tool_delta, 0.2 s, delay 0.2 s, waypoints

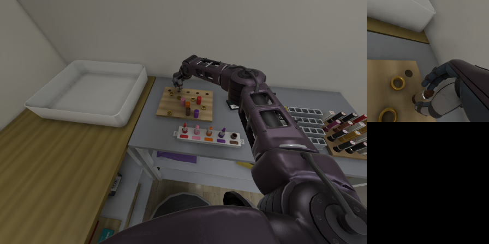R -28 479 582, 0 100 0, -53 0 85, 27, tips 13 20 105, 20 59 105, 5 59 105, -8 33 55, -18 32 50. Head -14 54. Camera 525, 0 81 58, 100 0 0

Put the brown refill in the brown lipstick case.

R501498499500500500490t500506500i500495500m501495500r500500500l500500500
